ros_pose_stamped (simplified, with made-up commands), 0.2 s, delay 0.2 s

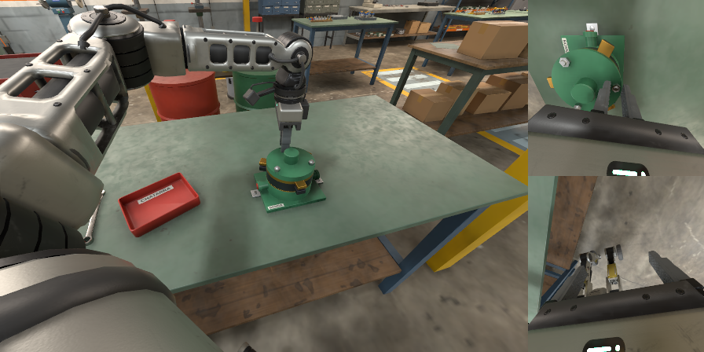R 341 -215 1067, 0 0 -100, 0 -100 0, 110. L 514 257 961, 0 1 -100, 81 59 0, 20. Base. Head 34 43. Camera 109 46 1272, 61 41 -68, 56 -83 0
right_pose: {position: {x: 0.3414, y: -0.2148, z: 1.0671}, orientation: {x: -1.000, y: 0.000, z: 0.000, w: 0.000}}
right_gripper: {position: 0.1100}
left_pose: {position: {x: 0.5141, y: 0.2567, z: 0.9611}, orientation: {x: -0.452, y: -0.892, z: -0.003, w: 0.001}}
left_gripper: {position: 0.0202}
base: {forward: 0.0000, left: 0.0000, turn_left: 0.000}
head: {pan: 0.595, tilt: 0.750}

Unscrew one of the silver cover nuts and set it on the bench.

left_pose: {position: {x: 0.5139, y: 0.2567, z: 0.9611}, orientation: {x: -0.630, y: -0.777, z: -0.003, w: 0.001}}
